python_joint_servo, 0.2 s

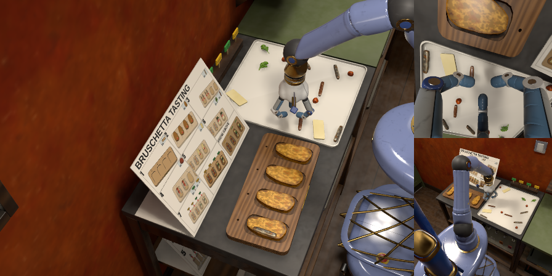R joints -32 29 -25 111 18 43 7, 479 87 77, 0 0 -100, 98 -18 0, 32, tips 0 -24 133, 20 12 133, -21 12 132. Torso joints 504. Base. Camera 186 1116 1309, 31 -54 -78, -90 -43 -7
arm.servo_j([-0.554, 0.513, -0.434, 1.943, 0.312, 0.751, 0.119])
arm.gripper.move(0.032)
arm.move_thumb(0.000, -0.024, 0.133)
arm.move_index(0.020, 0.012, 0.133)
arm.move_middle(-0.021, 0.012, 0.132)
torso.move(0.504)
base.move(0.000, 0.000, 0.000)

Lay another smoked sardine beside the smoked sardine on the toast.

arm.servo_j([-0.354, 0.514, -0.375, 1.929, 0.255, 0.744, -0.257])
arm.move_index(0.021, 0.012, 0.133)
